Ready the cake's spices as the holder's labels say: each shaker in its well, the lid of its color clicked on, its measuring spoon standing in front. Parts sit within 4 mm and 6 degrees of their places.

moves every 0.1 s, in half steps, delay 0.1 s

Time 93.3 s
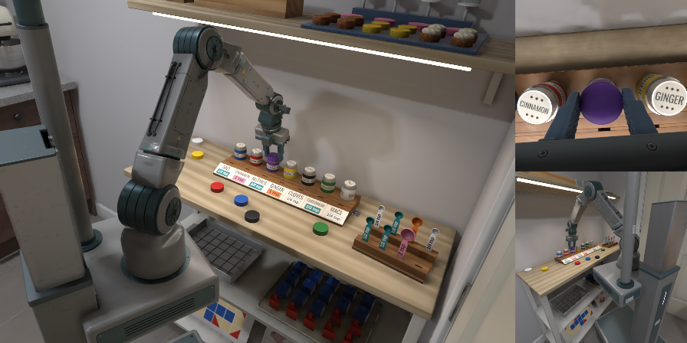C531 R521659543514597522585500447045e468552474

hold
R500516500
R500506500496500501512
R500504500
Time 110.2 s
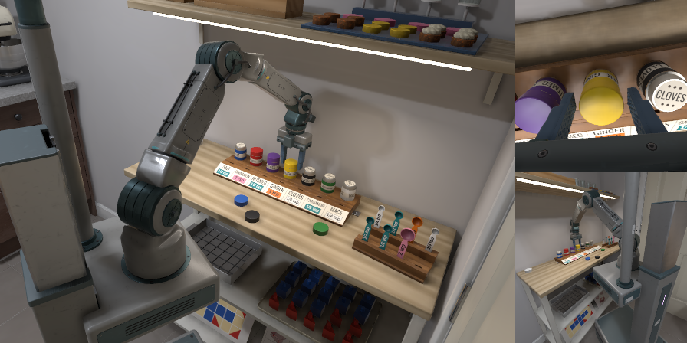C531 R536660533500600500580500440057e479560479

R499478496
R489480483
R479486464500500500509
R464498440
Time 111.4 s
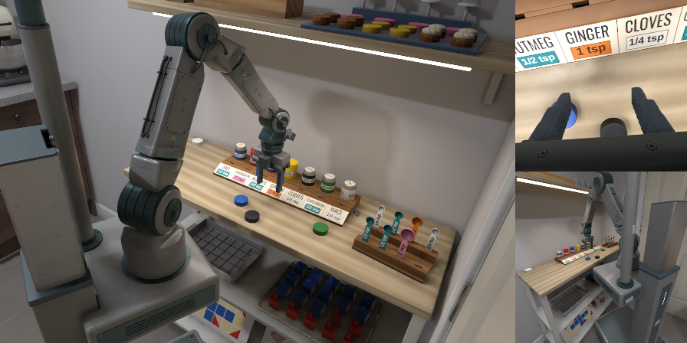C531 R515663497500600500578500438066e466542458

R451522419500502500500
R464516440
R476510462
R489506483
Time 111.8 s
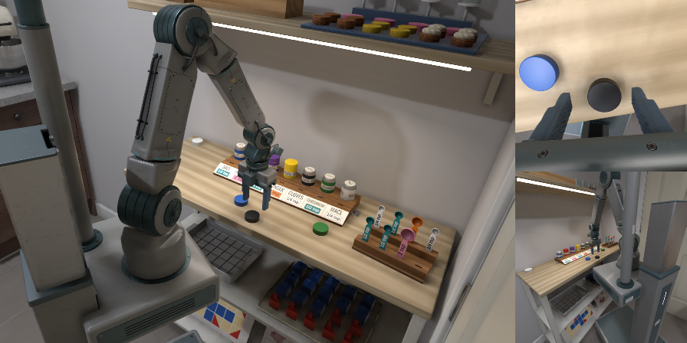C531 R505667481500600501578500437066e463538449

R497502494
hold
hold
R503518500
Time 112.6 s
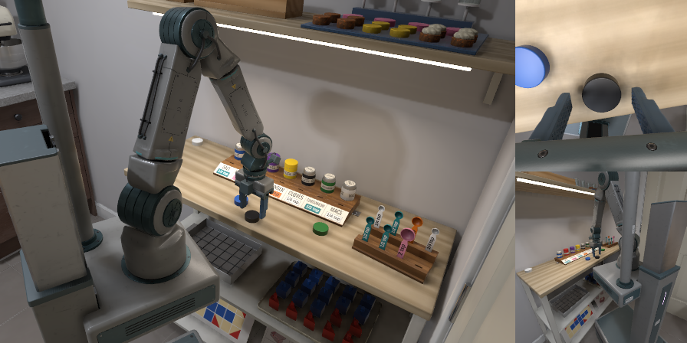C531 R504674479500600500578500437066e466540453

R500520500
hold
hold
hold
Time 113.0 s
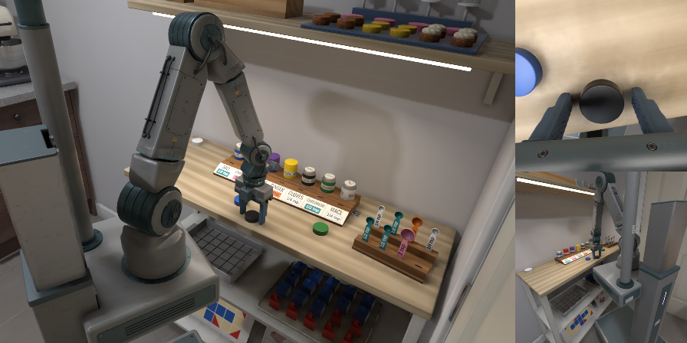C531 R504678479500600500578500437066e469542456

R500500500500500500460
R500500500499500499460
R500500500499500499460
R500500500500500500490
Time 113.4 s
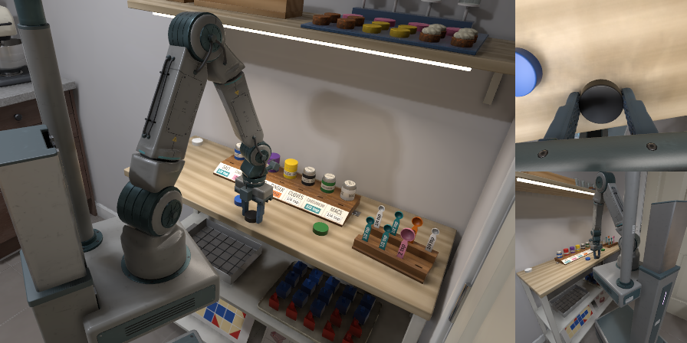C531 R504678479500600500578500437045e469542456

R500498500500500500490
R500490500500500500490
R503478503
R514466511
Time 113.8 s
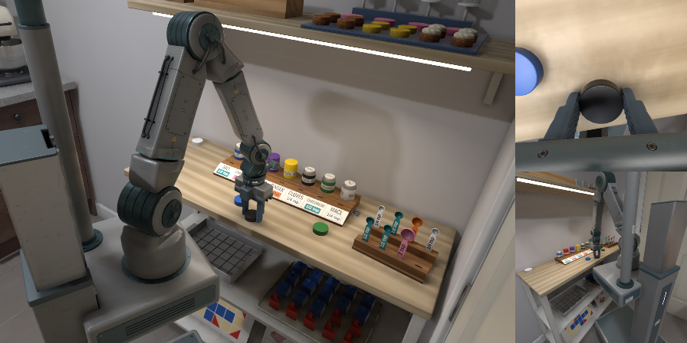C531 R504677479500600500578500437045e469541456

R527460524
R545456543500502500500
R560454556
R570454563
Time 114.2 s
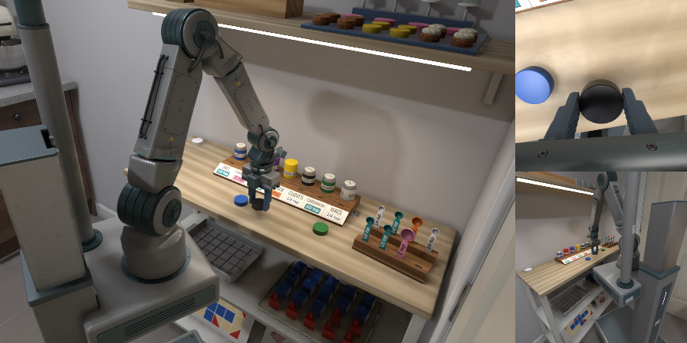C531 R510669485500600500577500436045e466540453

R570456566e514516531
R570458566500502500500
R572458567
R574458567
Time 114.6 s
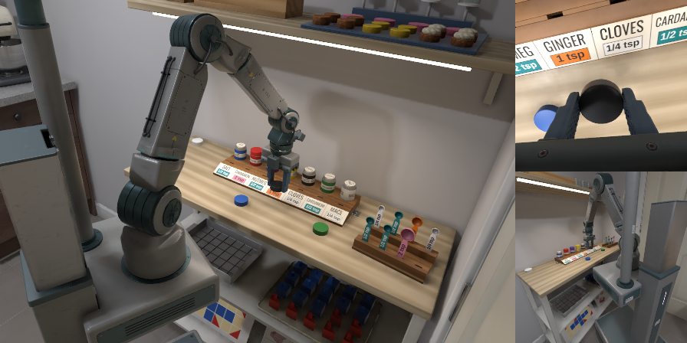C531 R524660498500600500577500436045e469543459

R574458567
R573466569
R573476568500502500500
R569490564
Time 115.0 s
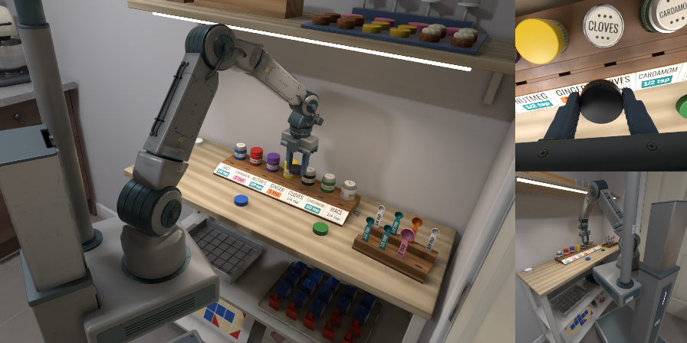C531 R539652512500600500577500436045e476549466

R559500557
R542508540501500499500
R527510524
R513506510
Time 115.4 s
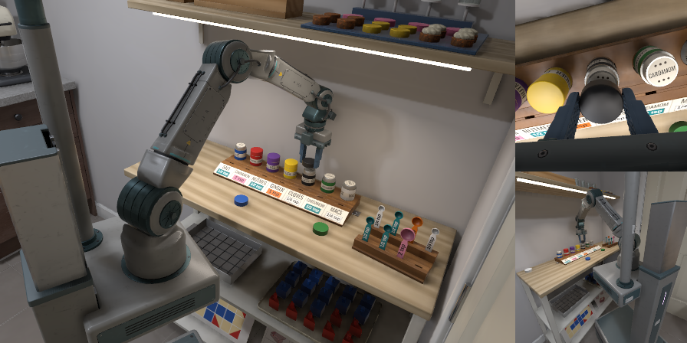C531 R550652522500600499576500435045e484559474

hold
hold
hold
R499508499
R499516499
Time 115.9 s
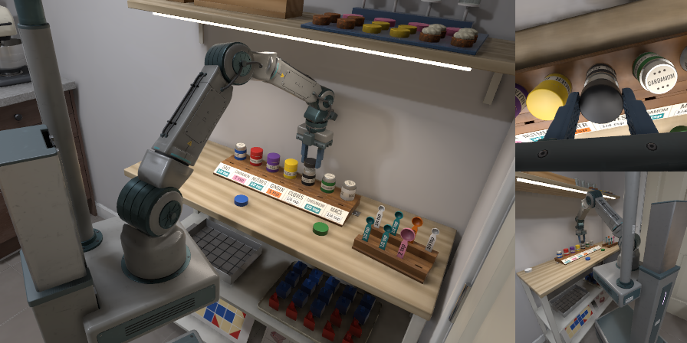C531 R551653523500600500576500435045e486560475

R499522499
R499522499
R500522500
R500520500
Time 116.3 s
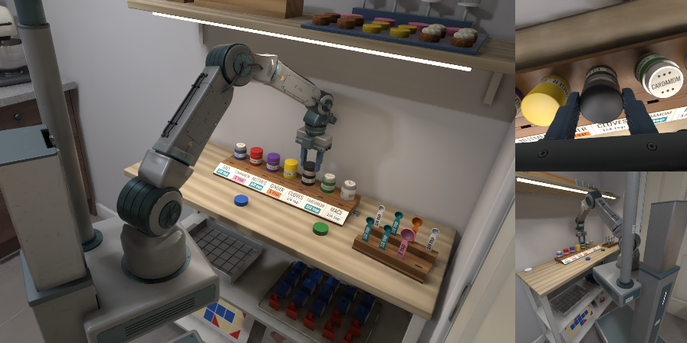C531 R551656523500600500576500435045e486561476

R500520500
R500520500e499508510
R500520500
R500526500
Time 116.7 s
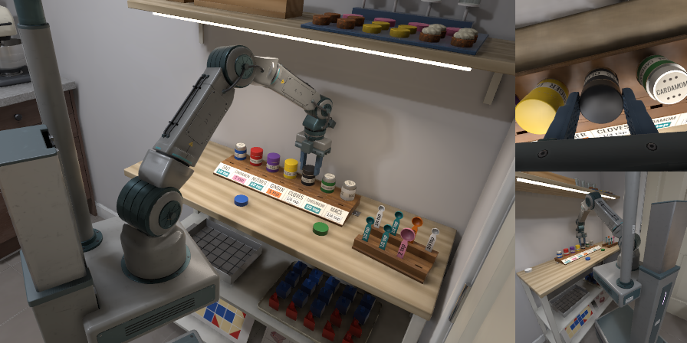C531 R551660523500600500576500435045e487562477

R500528500
hold
hold
hold
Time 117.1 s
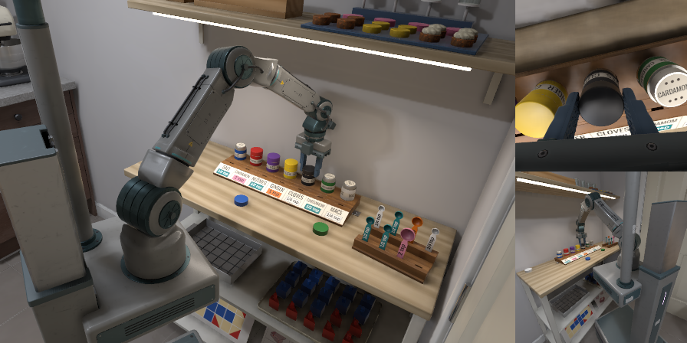C531 R551661523500600500576500435046e487563478

R499510499
R499504499499500501511
R499502499
hold
R500498500
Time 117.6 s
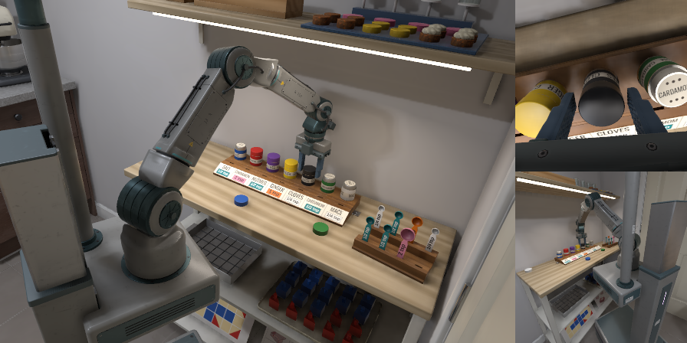C531 R551661523500600500576500435056e487563478

R500496500
R500492500
R500484500
R500474500
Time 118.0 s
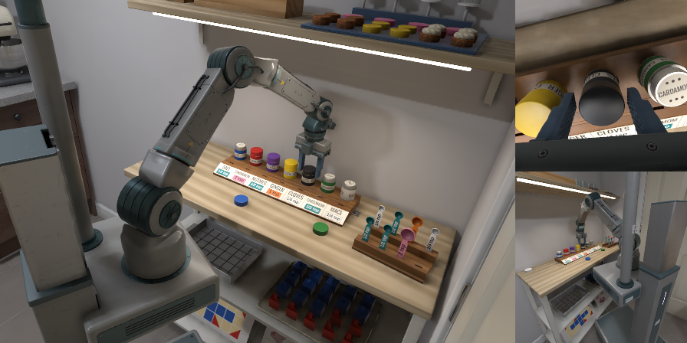C531 R551661523500600500576500435056e487563478

R499468499
R486466494
R469470488500498500509
R441486477501496499500
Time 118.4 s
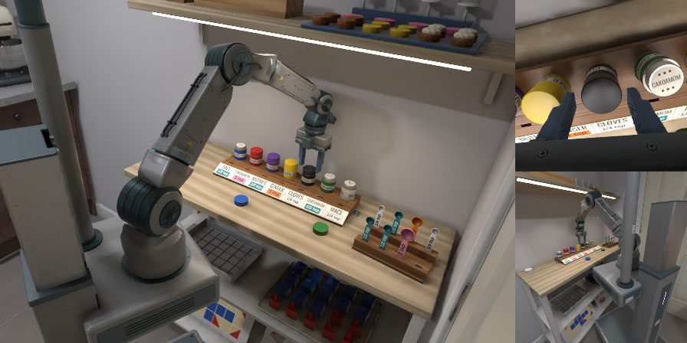C531 R550655523500600500576500435056e485560476

R418506465500494500500
R400522458500492500500
R396530457500490500500
R396534457500490500500
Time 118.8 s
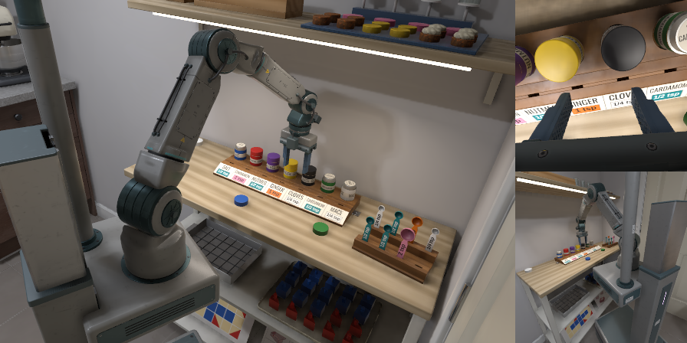C531 R535655516500600500579500438065e476551469

R396536457499492501500
R396536457499492501500
R397534458499492501500e455476474
R404532460500492500500
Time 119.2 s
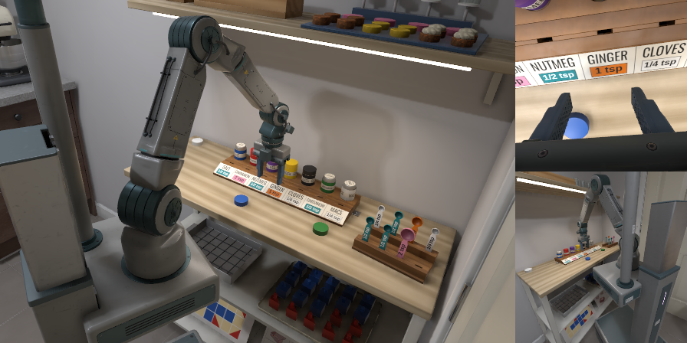C531 R514662508500600500582500443065e467544463

R414528464500492500500
R437522475
R459512484
R482506493
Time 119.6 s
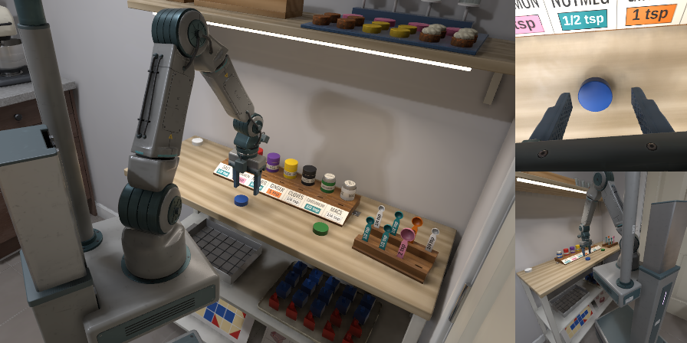C531 R497668500501600500585499447065e460541458

R494502497
hold
hold
hold
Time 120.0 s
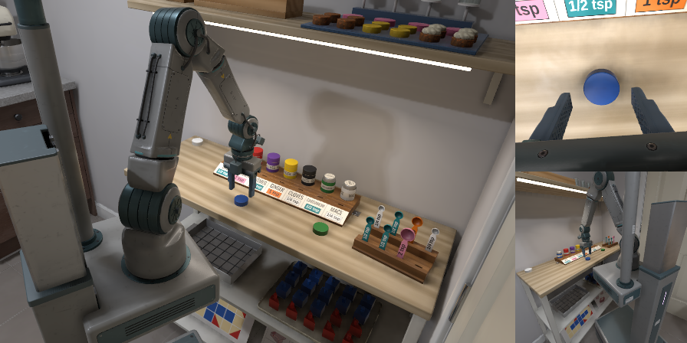C531 R494669499501600500585499447065e459540458

R500522500
R500544500
R500552500
R501540501
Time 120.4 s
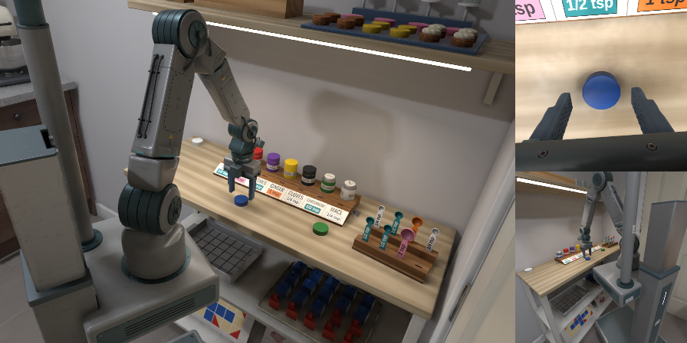C531 R494673499500600500585500447065e461542461

R501522499
hold
hold
R500500500500500500460
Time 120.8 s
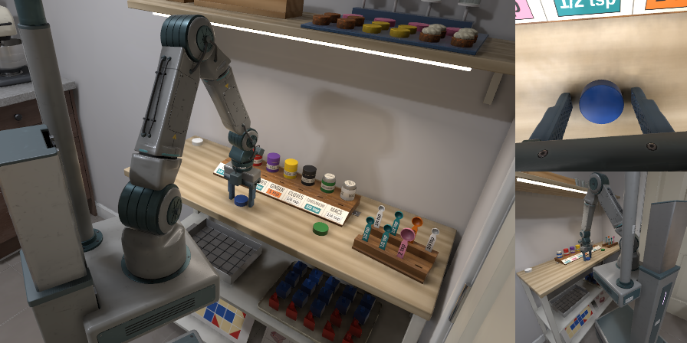C531 R494678499500600500585500447065e463545465

R500500500500500500460
R500500500500500500460
R500500500500500500490
R500498500500500500490
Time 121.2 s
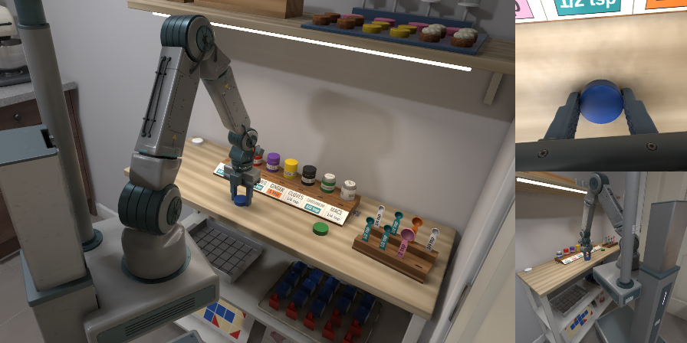C531 R494678499500600500585500447045e463545465

R500488500500500500490
R500476503
R498464521500498500500
R498456544500496500500
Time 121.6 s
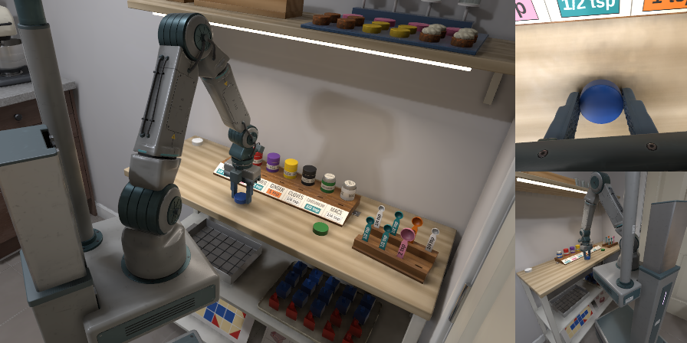C531 R494675500500600500585500447045e462544463

R497450574500494500500
R495448592500494500500
R492448606500494500500
R492450609500494500500
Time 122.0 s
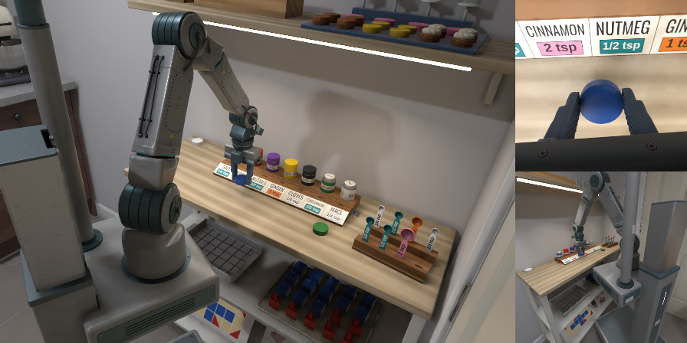C531 R494665515500600500587500451045e459543464

R492450609501492501500e488522540
R495452609501492501500
R495456612500492500500
R493464610500494500500
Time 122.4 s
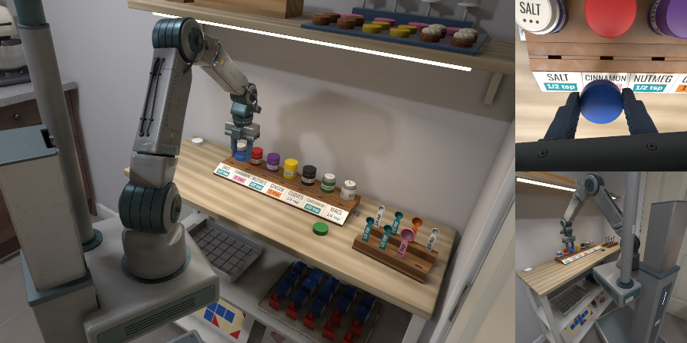C531 R492655537500600500589500455045e456548471

R493480607501494499500
R494494596501494499500
R495506572
R497510545501498501500
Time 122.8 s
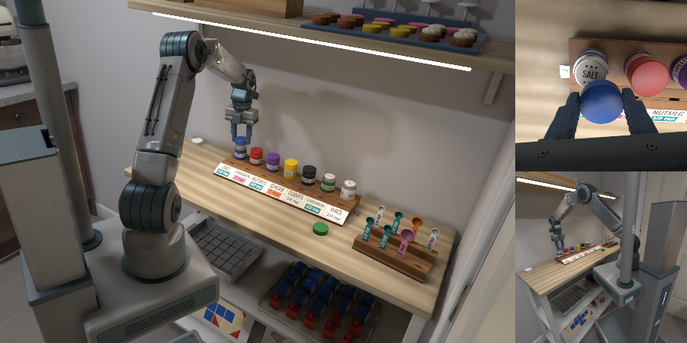C531 R490651558500600499591499459045e457557483

R500506520
hold
hold
hold
R501510499
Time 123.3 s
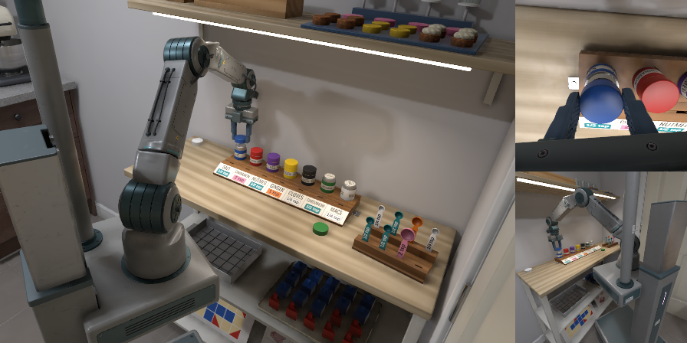C531 R490653562500600500591500460045e458561487

R501518499
R501524499
R500522500
R500520500
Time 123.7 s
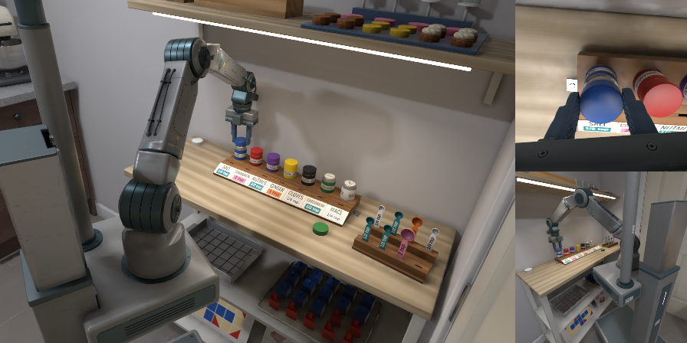C531 R490656562500600500591500460045e458562488

R500520500
R499520499
R499520499
R500522500
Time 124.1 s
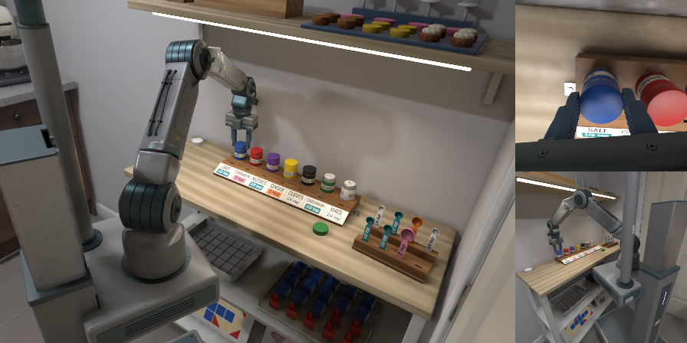C531 R490659562500600500591500460045e459563489

R500528500
R500530500
hold
hold
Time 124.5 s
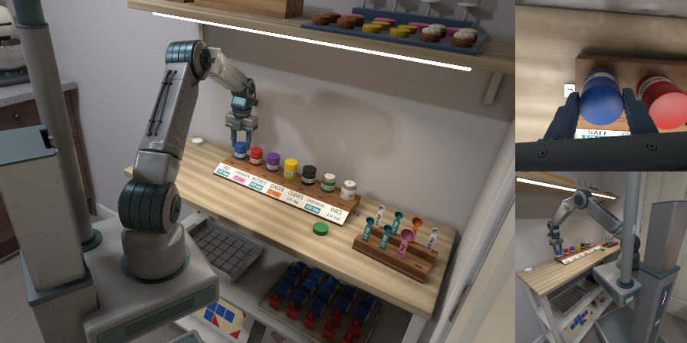C531 R490661562500600501592501460046e459563489

hold
R499510499
R499504499499500499512
R499502499
hold
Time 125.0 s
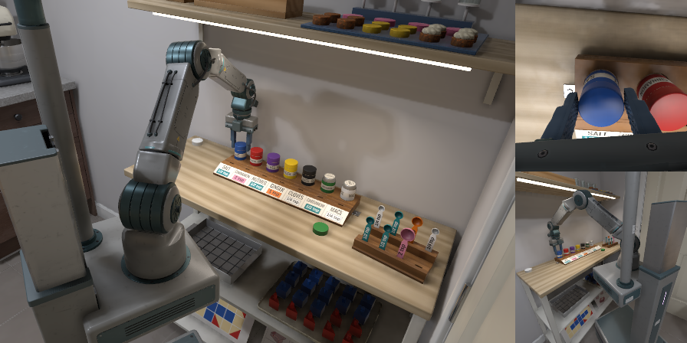C531 R490661562500600500592500460058e459563489

R501496499
hold
R500490500
R500482500
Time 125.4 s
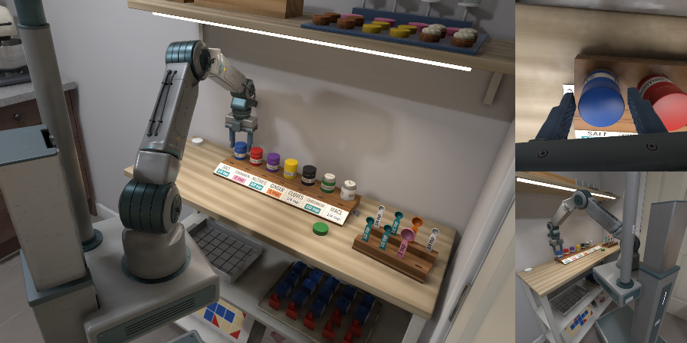C531 R490661562500600500592500460057e459563489

R500474500
R499470501
R491462508
R479458518501500501509
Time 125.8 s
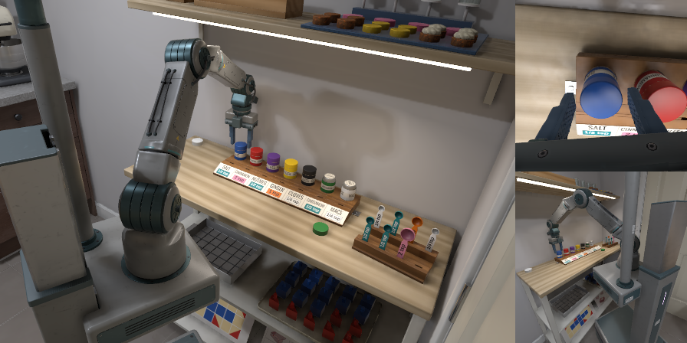C531 R490657562500600500592500460057e458562488

R462466532503500500500
R447480546504502499500
R434504559506502497500e463526528
R427520566506500497500
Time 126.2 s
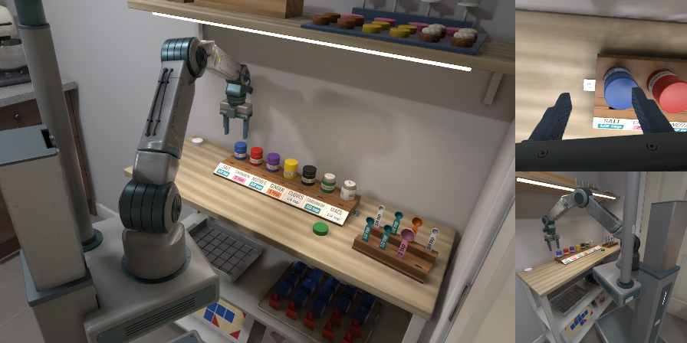C531 R484650568501600502591500459066e455562488

R422534569506500497500
R423536567506500497500
R424540566506500497500
R426540567507500499500
